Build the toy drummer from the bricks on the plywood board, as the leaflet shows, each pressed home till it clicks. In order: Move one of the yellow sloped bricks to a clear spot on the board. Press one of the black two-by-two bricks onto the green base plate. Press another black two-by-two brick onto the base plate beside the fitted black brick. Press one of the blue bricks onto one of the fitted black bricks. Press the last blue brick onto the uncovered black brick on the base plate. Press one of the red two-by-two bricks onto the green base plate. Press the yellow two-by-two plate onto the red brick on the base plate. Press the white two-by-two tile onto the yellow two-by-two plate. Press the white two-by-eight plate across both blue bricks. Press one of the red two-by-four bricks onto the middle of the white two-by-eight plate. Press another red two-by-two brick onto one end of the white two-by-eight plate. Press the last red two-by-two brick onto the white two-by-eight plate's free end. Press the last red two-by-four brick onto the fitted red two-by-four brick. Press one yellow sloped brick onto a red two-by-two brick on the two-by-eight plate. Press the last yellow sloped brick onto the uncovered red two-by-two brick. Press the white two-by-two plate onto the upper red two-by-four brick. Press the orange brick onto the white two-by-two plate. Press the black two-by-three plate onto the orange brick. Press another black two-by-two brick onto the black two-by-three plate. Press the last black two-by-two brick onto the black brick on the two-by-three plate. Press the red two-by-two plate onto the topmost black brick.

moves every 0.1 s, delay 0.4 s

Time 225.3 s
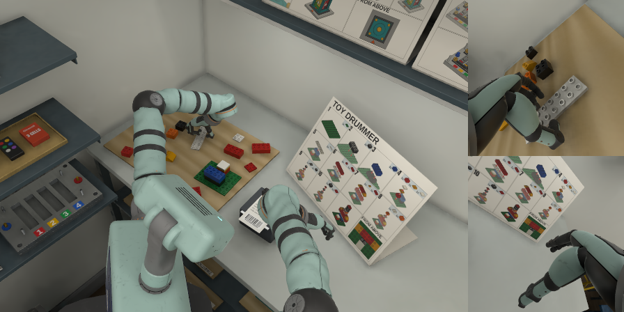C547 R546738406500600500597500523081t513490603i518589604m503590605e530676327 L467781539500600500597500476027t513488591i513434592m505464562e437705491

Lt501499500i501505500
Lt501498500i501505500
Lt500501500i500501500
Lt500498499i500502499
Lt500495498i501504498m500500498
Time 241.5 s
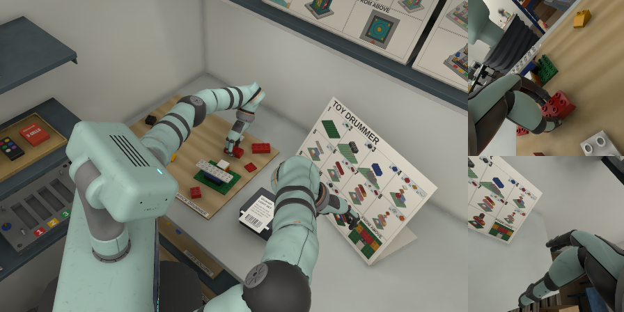C547 R551703392500600500599500511081t513490603i518589604m503590605e513639317 L498776520500600500549500587026t513480604i518442605m503441605e466708489

L476480456499503500500
L477482455498503500500
L478485456498503500500
L483497466
L488507478499501501500
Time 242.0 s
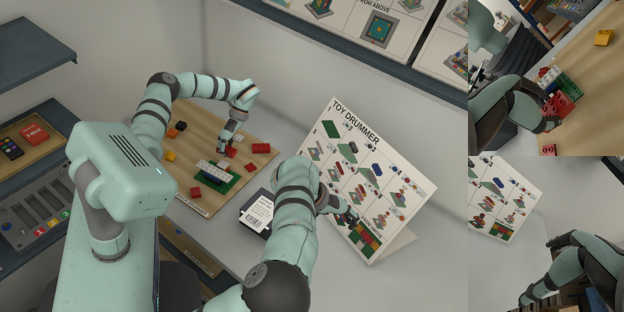C547 R551703392500600500599500511081t513490603i518589604m503590605e513639317 L491763506501600502553498585025t513480604i517442605m503442605e448692494

L493507489
hold
L499499499499500500500
hold
hold
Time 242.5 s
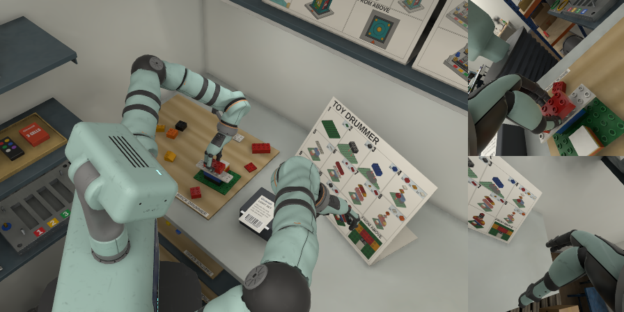C547 R551703391500600500599500511081t513490603i518589604m503590605e513639317 L482762488500600501556499583025t513480604i517442605m503442605e441676492

L499500499500501500500
L499502500500502499500
L499502500t501473491
L499502499
L499503499
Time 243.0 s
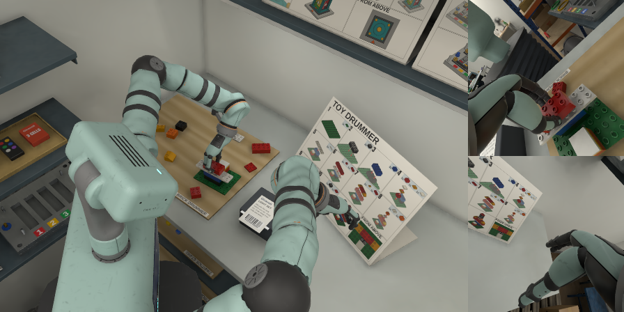C547 R551703392500600500599500511081t513490603i518589604m503590605e513639317 L482762488500600500556500583025t513480604i517442605m503442605e441677492

L499504499
L499505499
L499507499
L499509499
L499510500
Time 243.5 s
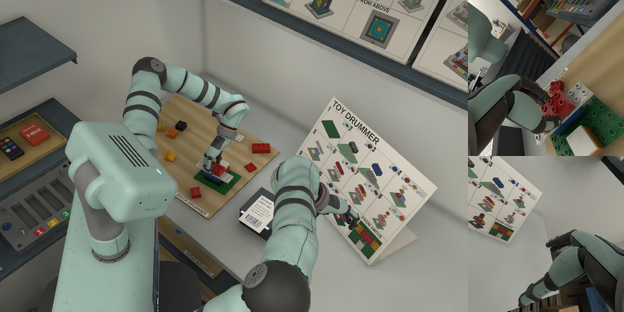C547 R551703391500600500599500511081t513490603i518589604m503590605e513639317 L482764488501600500557500582025t512480604i517442605m503442605e441678492

Lt503472490
L499508499
hold
hold
L499502500
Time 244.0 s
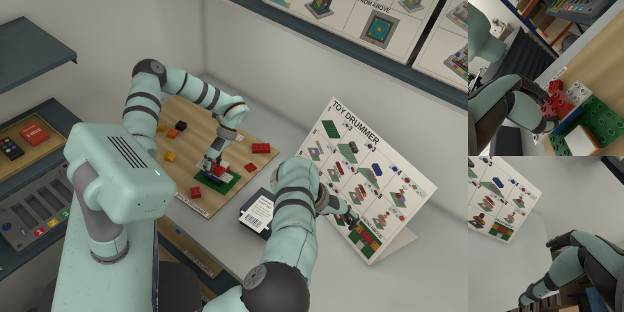C547 R551703391500600500599500511081t513490603i518589604m503590605e513639318 L482765488501600500557500582025t512480604i517442605m503442604e441680493

L499497500t502478493i500513496m501506498
L499497499t501493498i500505499m500502499
L499497499t500501500i500500499m500500499
Lt500502500i500499500m500499500
Lt500502500i500498500m500499500
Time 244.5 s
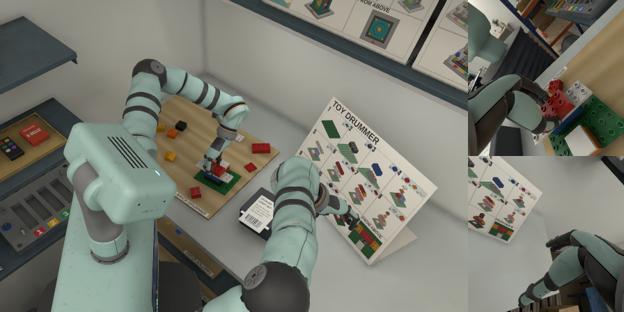C547 R551703391500600500599500511081t513490603i518589604m503590605e513640318 L482765488501600500558500582025t513480604i517442605m503442605e441680493

L499497498t500502500i500498500m500498500
L499497499t500505500i500495500m500494500
L499495499t500505500i500495500
L498492499t500502500i501497500m500497500
L496482500t500502500i501497500m500497501
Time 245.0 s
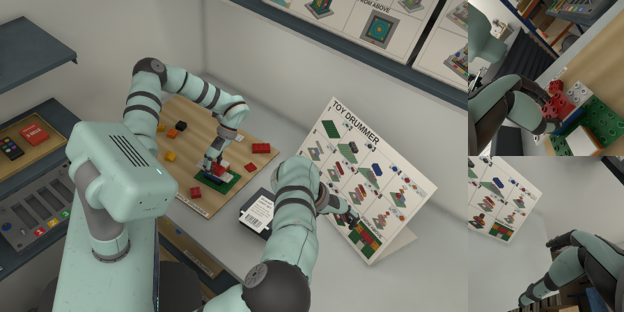C547 R551703392500600500599500511081t513490603i518589604m503590605e513639317 L482765489501600500558500582031t513484604i517440605m503440605e441679492

L490473502
L476480507500498500500
L461493513500496501500
L455502517500495501500t500499500
L454506517500495500500
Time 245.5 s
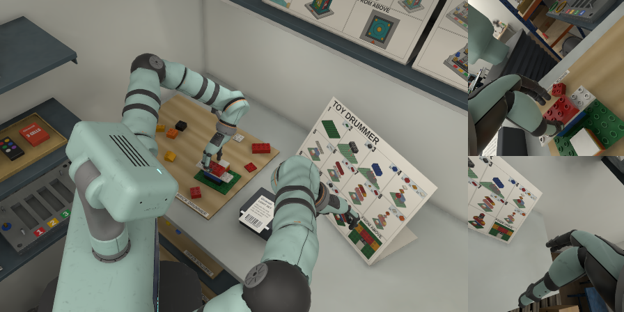C547 R551703392500600499599500511081t513490603i518589604m503590605e513639317 L481759489501600500558500582040t513488604i518435605m503435605e440675491

L454508517500496500500
L454508517500496500500
L454508517501496500500
L453508516501495501500
L453508516500495501500
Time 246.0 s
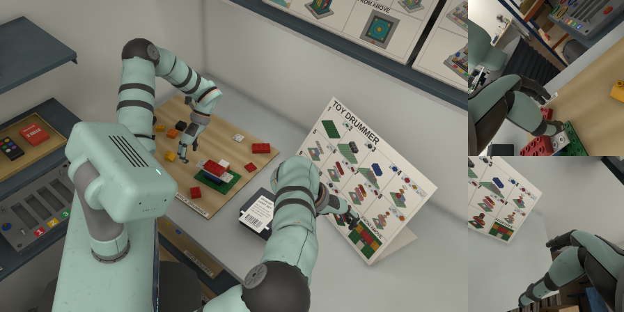C547 R551703392500600500599500511081t513490603i518589604m503590605e513639317 L460758497501600500551500586041t513488604i518434605m503433605e438660485

L454508517500496500500
L454508517501496500500
L454508517501496501500
L455508516501496501500
L457507515501496500500
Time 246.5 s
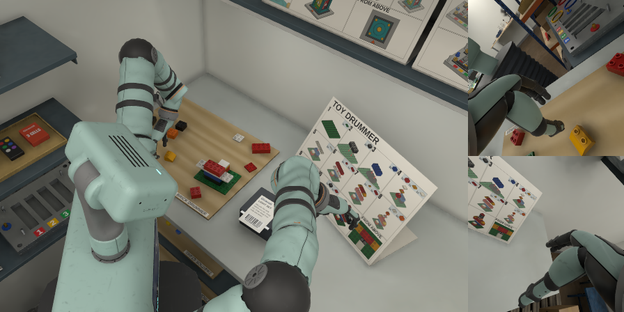C547 R551703391500600500599500511081t513490603i518589604m503590605e513639317 L435764506501600499543500590041t513488604i518434605m503433605e437660485

L464506512501496500500
L473504509t500501500
L485502504500499501500
L495499500
hold
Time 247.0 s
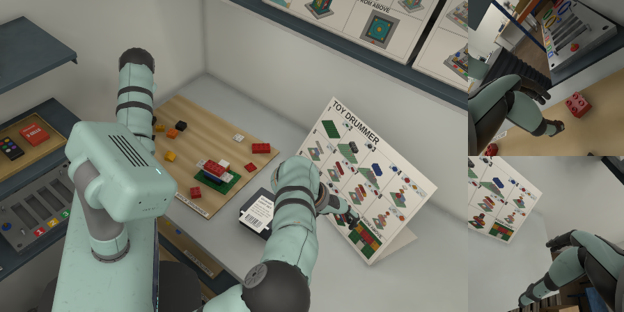C547 R551703392500600500599500511081t513490603i518589604m503590605e513639317 L410769515501600500536500593041t513488604i518434605m503433605e434670489

L500498499501500500500
hold
L499501499
L499508499
L500515499t500497500i500502500m500503500
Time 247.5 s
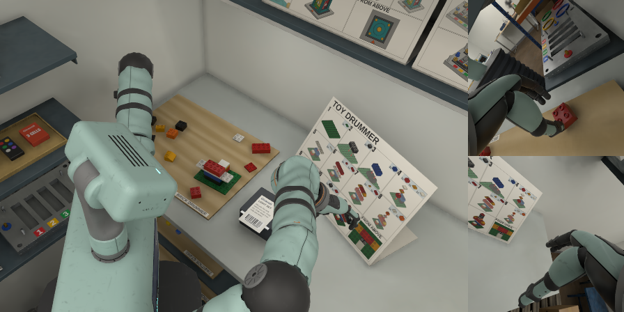C547 R551703392500600500599500511081t513490603i518589604m503590605e513639317 L405770517500600500534500594042t513488604i518434605m503433605e433674491

L500515499t500495500i500505500m500505500
L500512499t500495500m500505500
L500506499t500495500i500504500m500505500
Lt500496500i500504500m500506500
Lt500496500i500504500m500506500
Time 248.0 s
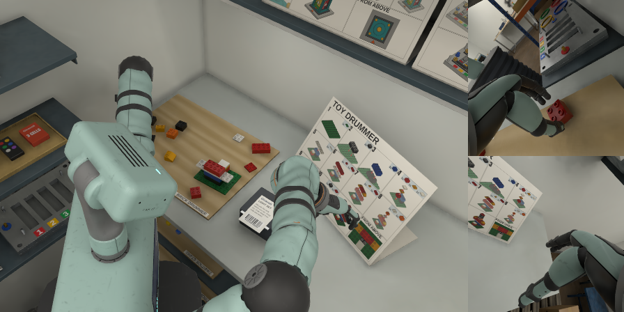C547 R551703392500600500599500511081t513490603i518589604m503590605e513639317 L405775517500600500534500594040t513487604i518435605m503435605e432677491

Lt500501500i500504500m500501500
Lt500499500i500499500m500501499
Lt501490498i500504499m500504498
Lt501481496i500509498m501507498
Lt502475492i499514496m501509497
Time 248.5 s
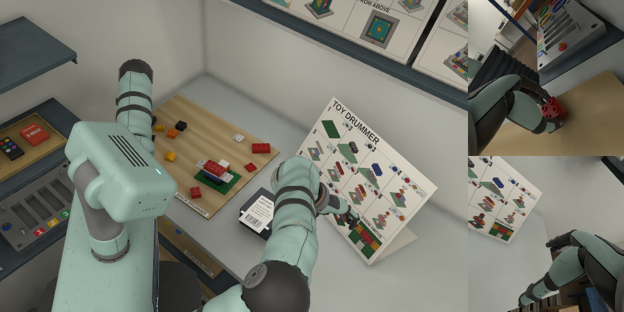C547 R551703391500600500599500511081t513490603i518589604m503590605e513639317 L405777517500600500534500594029t513483605i518441605m503442606e432680492

L503494497t502477493
L511487494500501500500i499514496m500510497
L524484490500503500500i500515496
L536484486500504500500t501478493
L542485484500505500500
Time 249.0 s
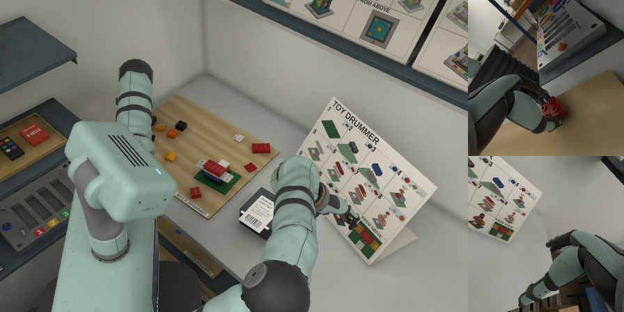C547 R551703392500600500599500511081t513490603i518589604m503590605e513639317 L406777517500600500534500594026t513480604i518442605m504442605e432680492

L544485483499505500500
L544486483499505499500
L544486483499505499500
L544486483500505500500
L544486483500505500500
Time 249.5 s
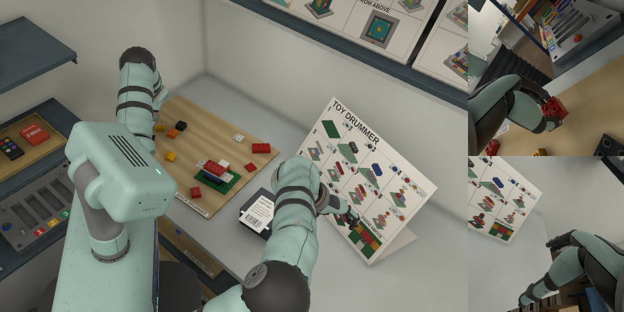C547 R551703391500600500599500511081t513490603i518589604m503590605e513639317 L423770511500600501541499591026t513481604i518442605m503442605e435668489

L544486483499504500500
L545485483499504499500
L544486483499505499500
L543487483500505500500
L535495486500504500500
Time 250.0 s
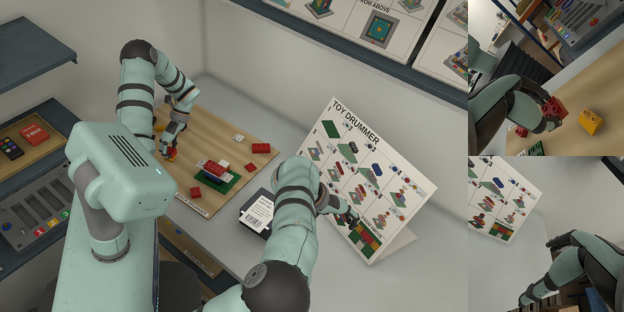C547 R551703392500600500599500511081t513490603i518589604m503590605e513639317 L448763503500600501549500587026t513481604i518442605m503442605e437661486

L521509491
L509514496500501499500
L502508498
L499501499500500499500
hold
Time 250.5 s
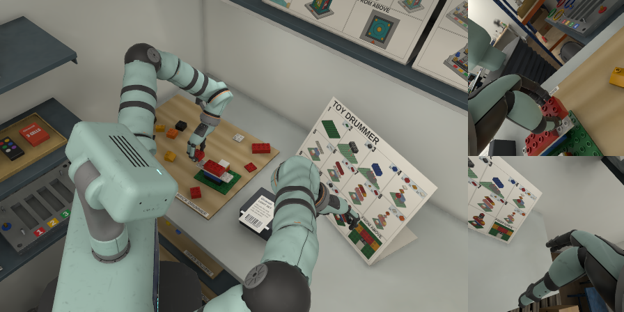C547 R551703391500600500599500511081t513490603i518589604m503590605e513639317 L470759496499600500556500583026t513481604i518442605m503442605e439665488

hold
L501500498
L502502498
L501502499500501500500
L499502499
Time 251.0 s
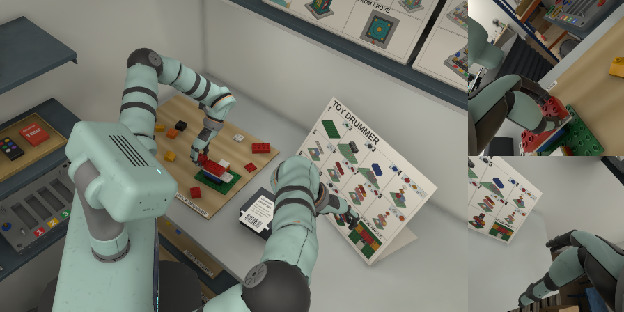C547 R551703392500600500599500511081t513490603i518589604m503590605e513639317 L472762496500600500557500582026t513481604i518442605m503442605e439670490

L499503498
L499504498
hold
L499504499
hold
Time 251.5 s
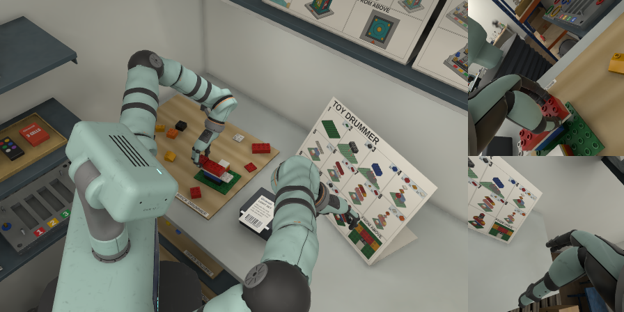C547 R551703392500600500599500511081t513490603i518589604m503590605e513639317 L473764495500600500557500582026t513481604i518443605m503442605e439672491

L499503499
L499504499
L499506499
L499508499
hold
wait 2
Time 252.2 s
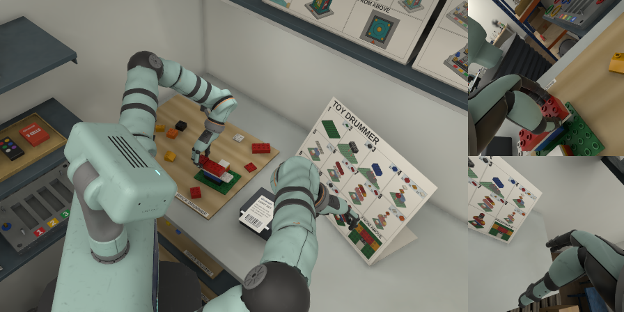C547 R551703391500600500599500511081t513490603i518589604m503590605e513639318 L473764495500600500557500582026t513482604i518443605m503443605e439673491

L499501499
L499496499
L499495499
L499495499
L498496498
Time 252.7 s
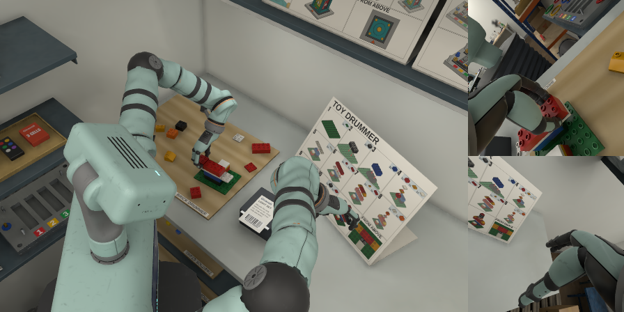C547 R551703391500600500599500511081t513490603i518589604m503590605e513640318 L473765495500600500557500582026t513482604i518443605m503443605e439674491

hold
hold
L499498499
hold
hold
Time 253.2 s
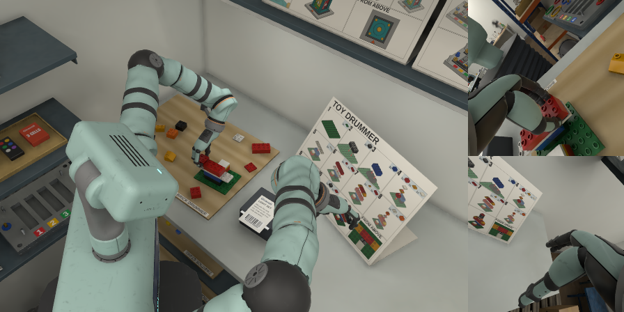C547 R551703392500600500599500511081t513490603i518589604m503590605e513639317 L473764495500600500557500582026t513482604i518443605m503443605e439672490

hold
L499498499
hold
hold
hold
L499500498
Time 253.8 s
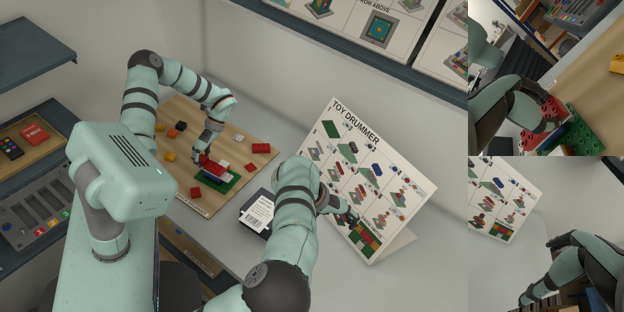C547 R551703392500600500599500511081t513490603i518589604m503590605e513639317 L473763495500600500557500582026t513482604i518443605m503443605e439672490

L499501497
L499502498
L499502499
L499503499
L499505499
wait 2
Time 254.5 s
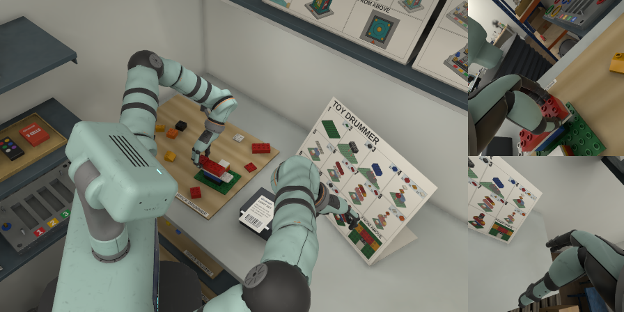C547 R551703392500600500599500511081t513490603i518589604m503590605e513639317 L473764495500600500557500582026t513482604i518443605m503443605e439672491

hold
L499504499
L499506499
L499506499
hold
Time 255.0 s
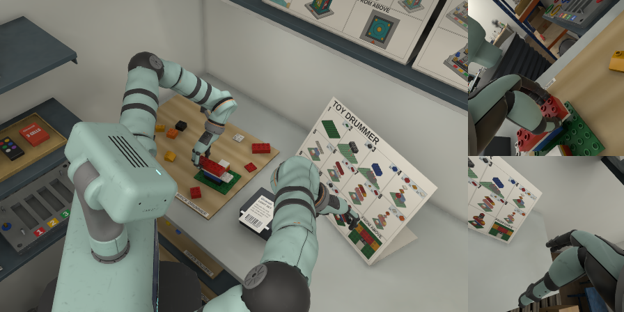C547 R551703391500600500599500511081t513490603i518589604m503590605e513639318 L473766495500600500557500582026t513482604i518443605m503443605e439674491

hold
L499501499
L499498499t501482495i499509497m500506498
L499498499t500494499i500503499m500502499
L499497499t500501500i500499500m500500499
Lt500502500m500499500
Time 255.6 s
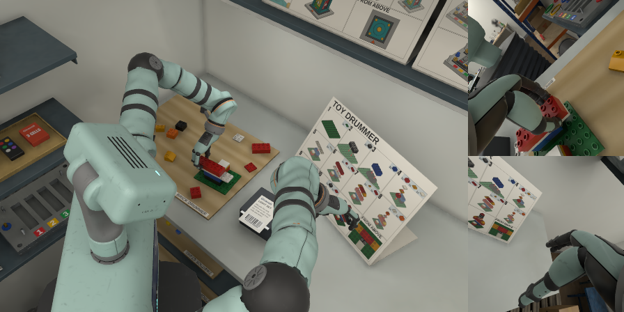C547 R551703391500600500599500511081t513490603i518589604m503590605e513639318 L473766495500600500557500582026t513482604i518443605m503443605e439674491

Lt500502500i500499500m500499500
Lt500502500i500498500m500498500
Lt500505500i500494500m500494500
L499496499i500494500m500493500
L499492499t500501500i500497500m500496500
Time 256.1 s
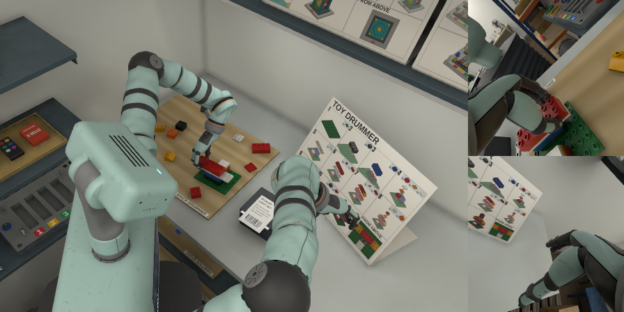C547 R551703392500600500599500511081t513490603i518589604m503590605e513639317 L473765495500600500557500582029t513484604i518442605m503442605e439673491

L499480498t500501500i500497500m500496500
L498471495500502500500m500498500
L496472489500509500500
L495480484500514500500
L495491482500516500500i500499500
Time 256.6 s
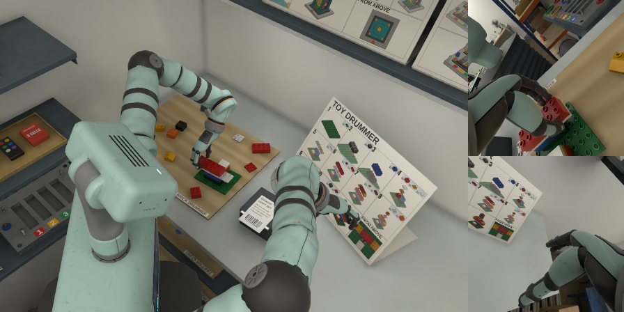C547 R551703392500600500599500511081t513490603i518589604m503590605e513639317 L473764495500600500557500582040t513488604i518436605m503435605e439672490

L496501483500517500500
L495506483499517500500
L495509482499517500500
L495510482500517500500
L495511482500517500500
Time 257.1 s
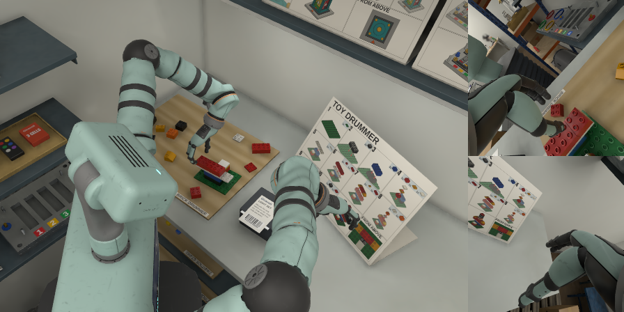C547 R551703391500600500599500511081t513490603i518589604m503590605e513639317 L471753489501600501571499570042t513488604i518434605m503433605e439661486

L495512481500516500500
L495515482500516500500
L496522485500513500500
L497525489500509500500
L498516494500505500500
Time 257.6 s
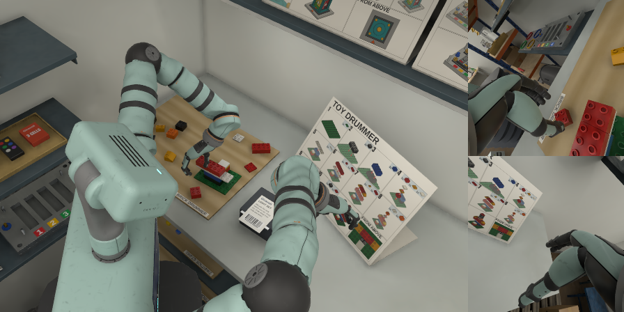C547 R551703392500600500599500511081t513490603i518589604m503590605e513639317 L469759480500600500590500543042t513488604i518434605m503433605e439665488

hold
L499499498
hold
L499499499
L498507499
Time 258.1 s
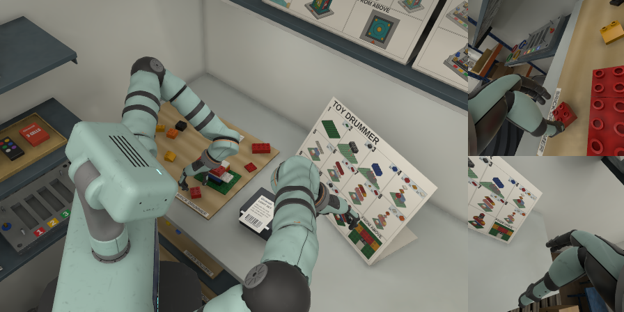C547 R551703392500600500599500511081t513490603i518589604m503590605e513639317 L468770474500600500597500523042t513488604i518433605m503433605e440679492

L498514499500501500500t500497500i500502500m500503500
L499515499t500495500i500505500m500505500e502515503
L499511499t500495500
L499505499t500495500i500504500m500505500
Lt500496500i500504500m500505500
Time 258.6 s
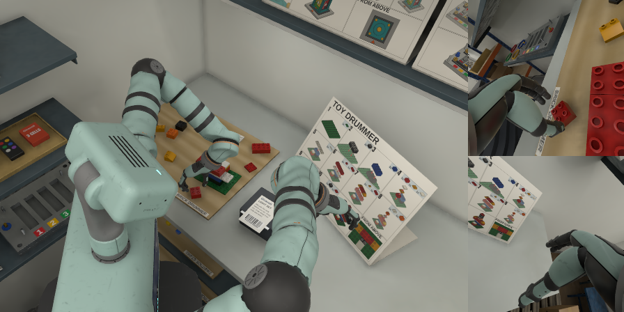C547 R551703391500600500599500511081t513490603i518589604m503590605e513639317 L468772473500600500597500523042t513488604i518433605m503433605e440680493

Lt500496500i500504500m500505500
Lt500496500i500504500m500505500
Lt500501500i500502500m500499500
Lt500491498i500504499m500502499
L500496499t501482496i499509498m500505498
